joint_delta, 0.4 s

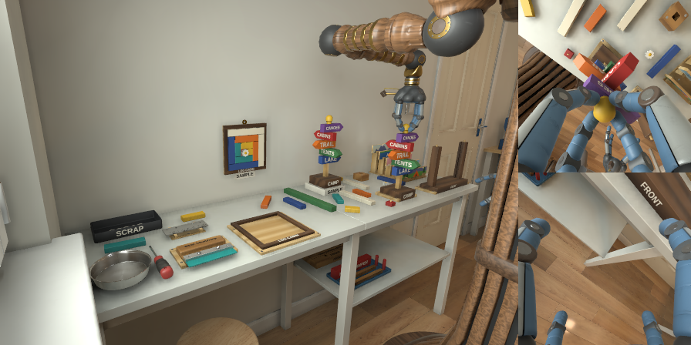R joints 60 -17 14 116 43 -92 14, 324 -542 819, 63 9 -77, 12 -99 -1, 195, tips 0 -110 179, 109 0 179, 0 109 179, -109 0 179. L joints 9 94 -96 105 92 -83 -79, 526 -144 1146, 0 0 -100, 100 8 0, 27, tips 0 23 179, 23 -1 179, 0 -23 179, -23 0 179. Torso joints 474. Base. Camera -489 990 1309, 89 -37 -26, -39 -92 1

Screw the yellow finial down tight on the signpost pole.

Ri500500500 L499497502499497495060485t500491496i486501493m501512494r514499493 B500500500
